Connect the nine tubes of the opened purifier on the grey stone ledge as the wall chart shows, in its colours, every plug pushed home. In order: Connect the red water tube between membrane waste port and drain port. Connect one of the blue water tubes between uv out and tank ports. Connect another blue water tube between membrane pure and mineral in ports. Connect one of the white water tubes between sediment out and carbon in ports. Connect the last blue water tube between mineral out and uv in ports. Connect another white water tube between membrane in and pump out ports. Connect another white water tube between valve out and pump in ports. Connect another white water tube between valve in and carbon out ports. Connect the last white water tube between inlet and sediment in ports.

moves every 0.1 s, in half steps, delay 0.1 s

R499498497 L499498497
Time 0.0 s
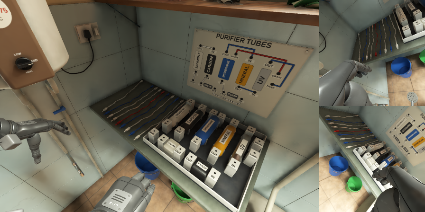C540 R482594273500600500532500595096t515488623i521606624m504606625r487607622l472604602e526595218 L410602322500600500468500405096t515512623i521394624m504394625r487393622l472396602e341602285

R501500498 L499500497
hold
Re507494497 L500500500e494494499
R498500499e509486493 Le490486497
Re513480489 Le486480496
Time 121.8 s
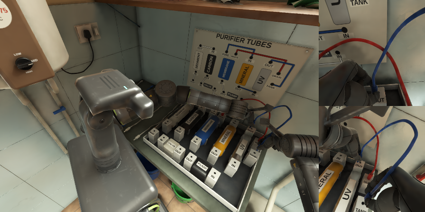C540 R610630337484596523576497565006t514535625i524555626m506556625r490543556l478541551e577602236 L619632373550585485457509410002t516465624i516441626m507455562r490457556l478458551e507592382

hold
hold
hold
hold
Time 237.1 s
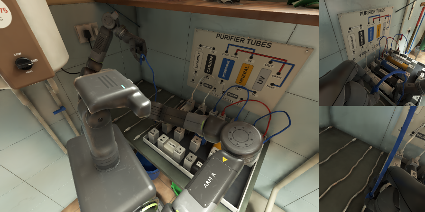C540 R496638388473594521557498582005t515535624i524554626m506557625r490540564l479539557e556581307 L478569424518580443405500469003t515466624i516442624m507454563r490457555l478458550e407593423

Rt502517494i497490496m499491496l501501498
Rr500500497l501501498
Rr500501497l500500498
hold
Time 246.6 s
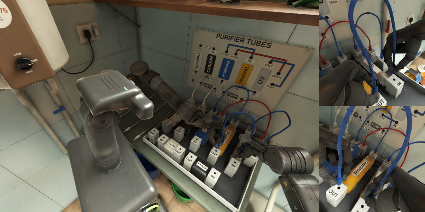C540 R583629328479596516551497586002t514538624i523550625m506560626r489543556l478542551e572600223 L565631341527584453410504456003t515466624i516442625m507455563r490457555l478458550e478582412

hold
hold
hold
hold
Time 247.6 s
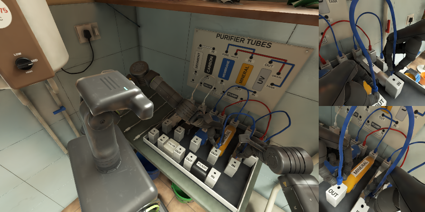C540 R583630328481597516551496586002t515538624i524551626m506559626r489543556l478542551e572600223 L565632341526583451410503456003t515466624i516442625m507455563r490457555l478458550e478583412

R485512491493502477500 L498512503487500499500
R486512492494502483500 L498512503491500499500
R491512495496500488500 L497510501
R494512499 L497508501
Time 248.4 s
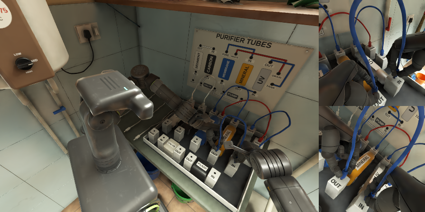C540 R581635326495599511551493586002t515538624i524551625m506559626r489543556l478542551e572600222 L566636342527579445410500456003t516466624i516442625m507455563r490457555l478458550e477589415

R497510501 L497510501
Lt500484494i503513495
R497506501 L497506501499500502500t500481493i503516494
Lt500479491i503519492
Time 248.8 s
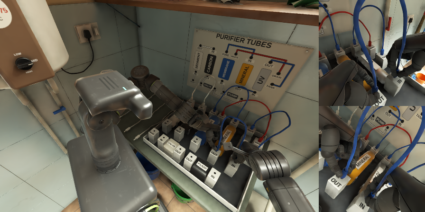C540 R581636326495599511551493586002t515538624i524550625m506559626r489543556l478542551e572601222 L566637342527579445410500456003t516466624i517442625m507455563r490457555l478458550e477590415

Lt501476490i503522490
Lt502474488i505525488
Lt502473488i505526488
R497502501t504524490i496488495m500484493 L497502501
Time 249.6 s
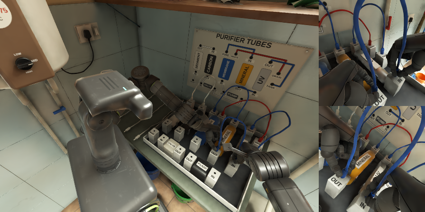C540 R581637326495599512551492586001t515539624i524549625m505559626r489543556l478542551e572601221 L565638342527579445410499456002t515465623i516442625m507454563r490457555l478458550e477590416

R497524501t503526488m501484492 L497524501e502514504
R499528502497500501500 L498528503t502475489i505524489e502514504
R499532502 L498530503
R498526503 L498526503
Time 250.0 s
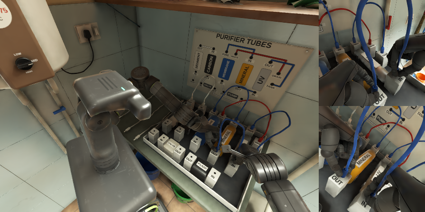C540 R581639326496599512551491586000t516540623i524547624m504560626r489543556l478542551e572602221 L565640342527579445410501456002t517465623i516442625m507454563r490457555l478458550e477591416

Lt502476490
hold
hold
R498516503 L499514502
R498508503 L499506502
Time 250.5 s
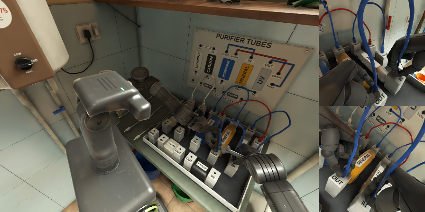C540 R581639326497599512551491586000t516540623i524548624m504560626r489543556l478542551e572602221 L565640342528579445410501456002t518465623i516442625m507454563r490457555l478458550e477592416

R498502503 L499500502
R498496503t502519492i497493497m501487495 L498496503t500482493i503519492
R498496503t501507498i499498499m501495498 Lt500493498i501506498
Rt500499500i500501500m500500499 Lt501500500i500499500
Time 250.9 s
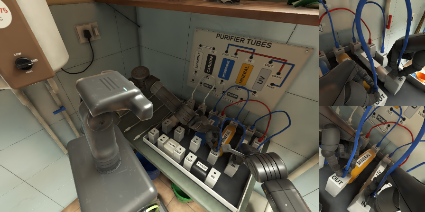C540 R581639326495599511551493586000t516540623i524548624m505560626r489543556l478542551e572602221 L565639342526579445410499456002t517465623i516442625m507454563r490457555l478458550e477591416

Rt500499500m500501500 L496498502t501501500i500499500
Rt500498500i500502500m500501500 Lt501501500i500498500
Rt500498500i500503500m500502500 Lt500502500i500498500
Rt500494500i501509501m500505500r500499501l500499501 Li500498500
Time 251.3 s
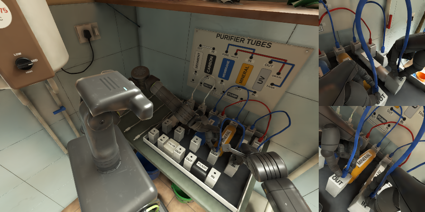C540 R581639326495599511551493586004t515537624i524549624m504563626r489543556l478542551e572602222 L565639342526579445410499456006t518468624i516439625m507454563r490457555l478458550e477590416

Rt500487500i501521501m501511499r500499502l500500503 Lt500501499
Rt500488500i501522500m501509499r500498506l500499503 Lt500501500m500500502r500501502l500501501
Ri499516500m502503499r500499504l501498506 Lt499502500i500499500m500502504r500501504l500501503
Ri499504501m501498500r501497504l501499504 Lt498502501i499498500m500502508r500502507l501502506
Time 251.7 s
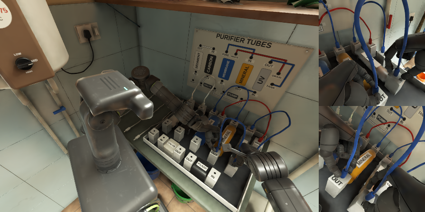C540 R581639326495599511551493586030t515526624i525569624m505572625r490541559l478541554e572602222 L565639342526579445410499456008t517469623i516437625m507455564r490457556l478458551e477590416

Ri499498501r500499505 Lt498502501m500501504r500501504l500501504
R497496501t500500501l500500502 L496496502l501503504
R504490498r500501503 L495488509m499500502r500500502l500502503
R511482493e496490491 L491476515l501501503
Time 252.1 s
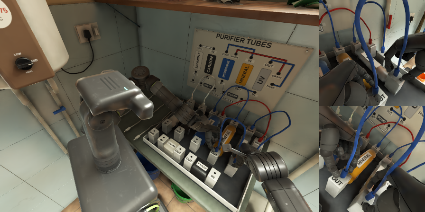C540 R581638326495599511551493586031t515524624i524570625m506570625r490540565l478540558e572602221 L565639342526579445410499456011t516471625i515435625m507456569r490459561l479461556e477590416

R521476485r500500501 L484462530
R527472479l501500501 L477452542503502499500m500500502r500500502
R524470468500502500500 L475442557508504498500m500500502l500500501
R513468459501502503500l501499501 L477432566514510497500m500500502e439462512
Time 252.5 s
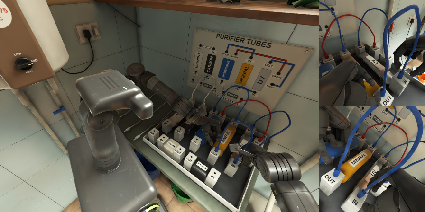C540 R585634323495599511551493586030t515524625i524569625m506570625r490540566l478540559e571600219 L563632348526580446410500457011t516471625i515435625m506457572r490459564l479461559e472587418

R489468449502502504500 L483428576521514496500m500500502r500501501
R466468444502502504500 L483430583528520496500m500499502
R443468452501504505500 L483440590534522494500r500501501
R430470465501504505500 L480454595536524494500
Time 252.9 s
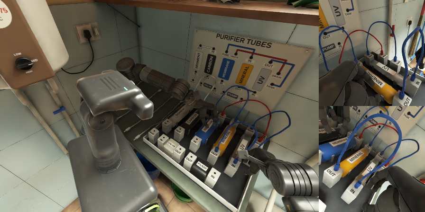C540 R583628313493599513552493585030t515524625i524569625m506570625r490540566l479539560e567601212 L559620363523586455406508466011t516471625i515435625m506457574r490460565l479461559e460581420

R420472489500504507500 L477470601536524494500
R417474513500504507500e502478508 L477482601536526494500e452514518
R414478535500504507500e517466531 L475494600536526494500e457514514
R418482544501504505500 L475500600538524495500
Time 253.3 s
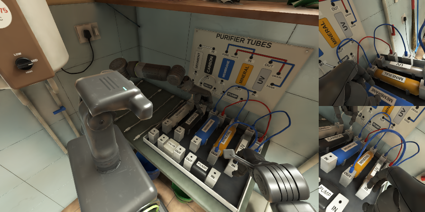C540 R568623312489598514555494583030t515524625i524569625m506570625r490540566l479539560e564600209 L556614382521594473403518485011t516471625i515435625m506456574r490460566l479461559e451583424

R422486553501504505500 L475506597538524495500
R426486561503502507500 L474510594536524494500
R429488565503502507500 L475516592536524494500
R429490567503504507500e524452584 L475520592536524494500
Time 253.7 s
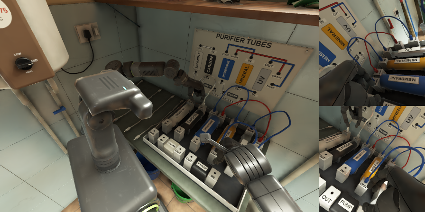C540 R554621323486598516557495582030t515524625i524569625m506570625r490540566l479539560e569593219 L551616401522597493403523505011t516471625i515435625m506456574r490460566l479461559e443587426

R434492568503504507500e518450587 L477522589538524495500
R435494570503504507500 L475526588538524495500
R436494571503504507500 L476530586538526495500
R438496572503504507500 L477532584536526494500
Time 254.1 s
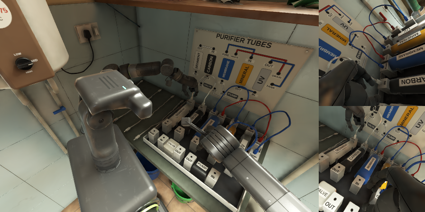C540 R541620336482597517559496580030t515524625i524569625m506570625r490540566l479539560e573584236 L547621420526596513406522526011t516471625i515435625m506456574r490460566l479461559e437593428

R440498573503504507500 L480536581536524494500e472526504
R441500575503504507500 L481542579537524492500e472524504
R441502575503504507500 L480546577536524494500
R442504573503504507500 L482552573536524494500
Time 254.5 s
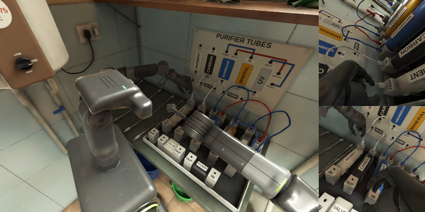C540 R530620351479596519562498579030t515524625i524569625m506570625r490540566l479539560e573578256 L544628436534589530413518545011t516471625i515435625m506456574r490460566l479461559e432598429

R444508574503504507500e478482596 L485556568538524495500
R445512572503504507500e475488592 L489564561538524495500
R450516568504504505500e474494587 L494564552536524494500
R456520558504504505500e476502574 L497562540532522493500
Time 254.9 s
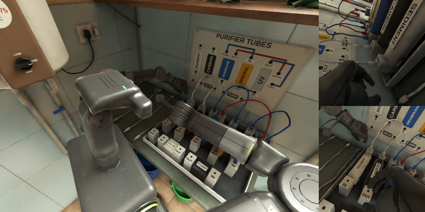C540 R519622365475595521564500577030t515524625i524569625m506570625r490540566l479539560e569574275 L541640450542579544422508562011t516471625i515435625m506456574r490460566l479461559e428605430

R467518543502502504500 L497548528524516496500
R477514526502502504500 L499534518517510499500
R487506511 L500512507
L501504498
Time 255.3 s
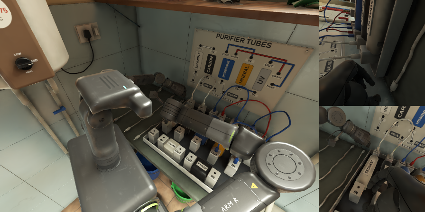C540 R513625374473594522565500576030t515524625i523569625m506570625r490540566l479539560e565575286 L541648456549571550428500570011t516471625i515435625m506456574r490460566l479461559e428610430

L500496496501500498500
hold
hold
L499498497
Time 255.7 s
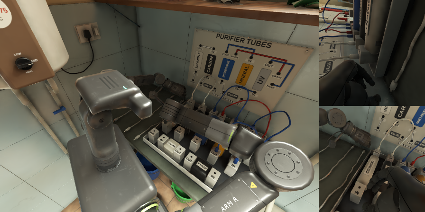C540 R513625374473594523565500576030t515524625i524569625m506570625r490540566l479539560e565575287 L541649456549571551428500570011t516471625i515435625m506456574r490460566l479461559e428610430

hold
R503498495 L501498494
hold
R501500494
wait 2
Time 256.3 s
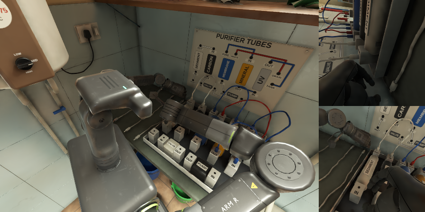C540 R513626374473594523565500576030t515524625i524569625m506570625r490540566l479539560e565575287 L542649456549571551428500570011t516471625i515435625m506456574r490460566l479461559e428610430

hold
L498508496505502496500
L498522496510502492500
L495542497516502484500
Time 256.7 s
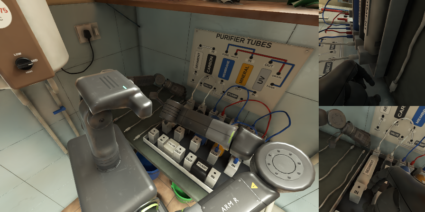C540 R513626373473594523565500576030t515524625i524569625m506570625r490540566l479539560e565575287 L542650456551569551429500570011t516471625i515435625m506456574r490460566l479461559e427610430

L495552497518502481500
L493554496517502482500
L496546495514502488500
L498530496
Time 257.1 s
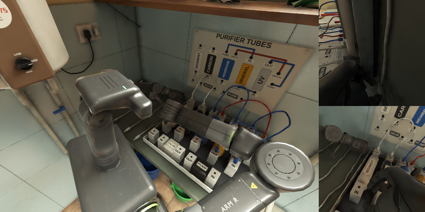C540 R513626374473594523565500576030t515524625i524569625m506570625r490540566l479539560e565575287 L541660456559556558430500571011t515471625i515435625m506456574r490460566l479461559e423617429

L499518497502500497500
L499506497
hold
hold
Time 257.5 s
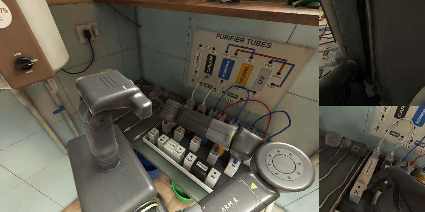C540 R513626373473594523565500576030t515524625i524569625m506570625r490540566l479539560e566575287 L541663456560555559430500571011t514471625i515435625m506456574r490460566l479461559e423618429

hold
Lt501497500i500502500
Lt501494500i500504501
hold
Lt501494500i501506500
Lt500495500i501508499
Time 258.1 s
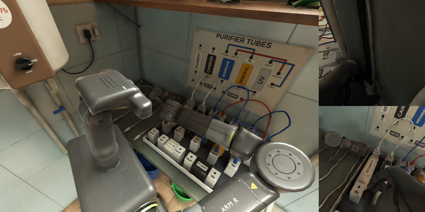C540 R513626373473594523565500576030t515524625i523569625m506570625r490540566l479539560e566575287 L541663456560555559430500571006t514467625i515436626m506456574r490460566l479461559e423618429

Lt500495500i501509499
Lt501496498i501507498
Lt501489496i502512496m500500497r500500498l500499498
Lt502483493i503518493r500500497l501500497
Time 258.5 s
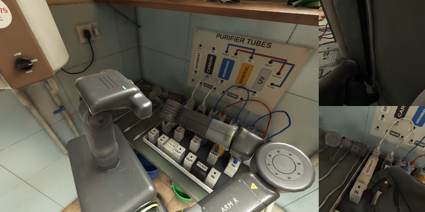C540 R513626373473594523565500576030t515524625i524569625m506570625r490540566l479539560e566575287 L541662456560555559430500571003t514465625i515439627m506456574r490460566l479461559e423618429

Lt502483494i503518493m500500497l501499497
L499498497502500501500t502483494i503519493m500500497r500500497l501499497
L499488497m500500497r500500497
L498478496m500500497l500500498e497484501
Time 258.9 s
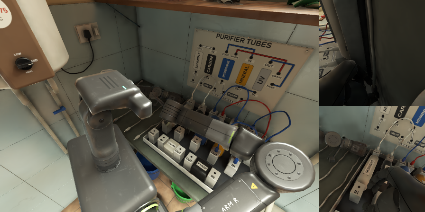C540 R513626373473594523565500576030t515524625i524569625m506570625r490540566l479539560e565575287 L541662456560555559430500571001t515464624i515440626m506456571r490460563l479460556e423618429

L498478496t502486495i503516494m500500497r500500497l500500498
R500496496 L498486496t501491497i502511496m500500497l500500498
Lt501492498i502509497m500500497r500499497l500499498
Lm500500497
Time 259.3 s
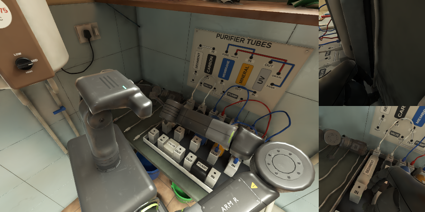C540 R513626373473594523565500576030t515524625i523569625m506570625r490540566l479539560e566575287 L541660455559555559430500571002t515465624i516441626m506456567r491460559l479460553e422616429

Lm500500497r499499499
Lr499498499
L500492496t501487496i501512496
L500486496499500502500t501484494i501515495l500499499
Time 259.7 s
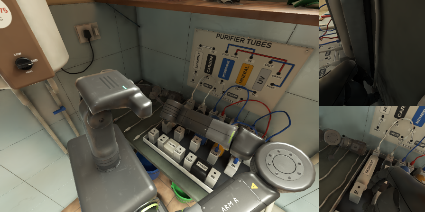C540 R513626373473594523565500576030t515524625i524569625m506570625r490540566l479539560e566575286 L541660456560555559430500571003t515465625i516440626m507456564r490459557l479459552e422616429

L498476496495498504500i502515495r500499499
L493466496494496506500m500499499
L490452494490496508500
L488442493489494510500
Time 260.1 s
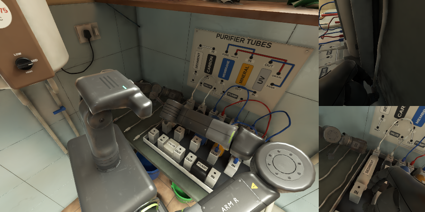C540 R513626373473594523565500576030t515524625i524569625m506570625r490540566l479539560e566575286 L540657455558557558429500570002t515464624i516440626m507455563r490457556l478458551e422614429

L486432492485494514500
L483424490483492518500
L480414490477490519500e507460500
L476408490476488521500
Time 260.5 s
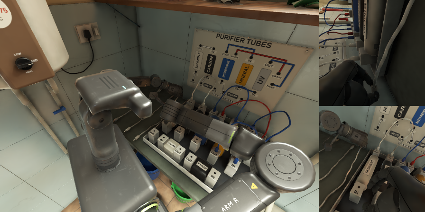C540 R513626373473594523565500576030t515524625i523569625m506570625r490540566l479539560e566575286 L537644454549569554426500567002t515464624i516440626m507455563r490457556l478458551e422608429

L473406491472486523500
L470412491470484524500
L469416493468484523500t502482494i503519493
L467422492468484523500t502479492i504522491
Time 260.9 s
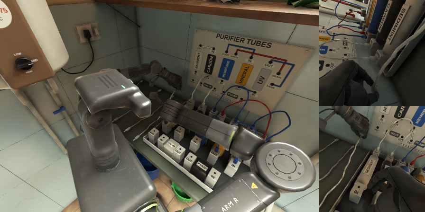C540 R513626373473594523565500576030t515524625i524569625m506570625r490540566l479539560e566575286 L532630453535582545421501561002t515464624i516440626m507455563r490457556l478458551e424602429

L465426493468484523500t502481493i504520492
L463430492469482521500t502484494i503517494
L462434494467482520500t502485495i501515495e516464493
L460438493467482520500t502482494i501518493
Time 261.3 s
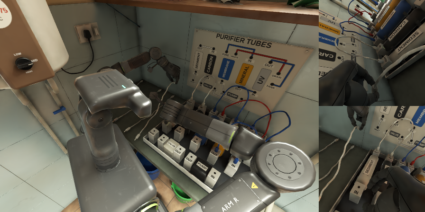C540 R513626373473594523565500576030t515524625i524569625m506570625r490540566l479539560e566575286 L525616451519594529414501552002t515464624i518441626m507455563r490457556l478458551e428596429

L460440493466482517500t502485495i501516494
L458442491466482517500
L457444490466480514500
R499498497 L455446489466480514500t502483494i503517494
